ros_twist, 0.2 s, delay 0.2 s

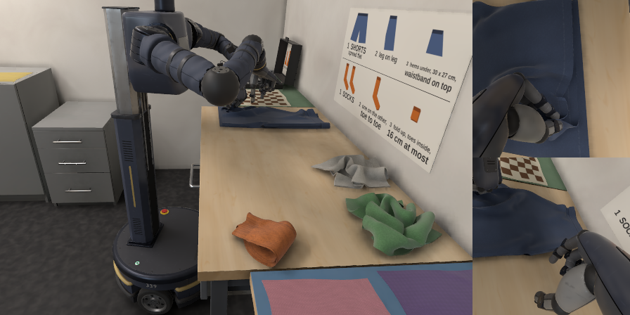R 402 -29 305, -8 4 -100, 51 86 0, 30, tips 15 15 125, 15 78 125, 6 43 74, -10 40 66, -21 39 59. L 257 256 174, -43 33 -84, -52 67 53, 0, tips 15 -37 125, 17 -51 126, 6 -43 67, -10 -40 60, -21 -40 54. Base. Camera 437 -1189 624, -8 89 -45, 99 11 4

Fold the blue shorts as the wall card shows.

right_twist: {linear: {x: 0.000, y: 0.000, z: 0.000}, angular: {x: 0.00, y: 0.00, z: 0.00}}
right_gripper: {position: 0.030}
right_thumb: {thumb_x: 0.000, thumb_y: 0.000, thumb_z: 0.000}
right_index: {index_x: 0.000, index_y: 0.000, index_z: 0.000}
right_middle: {middle_x: 0.000, middle_y: 0.000, middle_z: 0.000}
right_ring: {ring_x: 0.000, ring_y: 0.000, ring_z: 0.000}
right_little: {little_x: 0.000, little_y: 0.000, little_z: 0.000}
left_twist: {linear: {x: -0.015, y: 0.021, z: 0.036}, angular: {x: -0.54, y: -0.24, z: 0.03}}
left_gripper: {position: 0.000}
left_thumb: {thumb_x: 0.000, thumb_y: 0.000, thumb_z: 0.000}
left_index: {index_x: 0.000, index_y: 0.000, index_z: 0.000}
left_middle: {middle_x: 0.000, middle_y: -0.003, middle_z: -0.005}
left_ring: {ring_x: 0.000, ring_y: -0.005, ring_z: -0.006}
left_little: {little_x: -0.002, little_y: -0.005, little_z: -0.005}
cmd_vel: {linear: {x: 0.000, y: 0.000}, angular: {z: 0.00}}
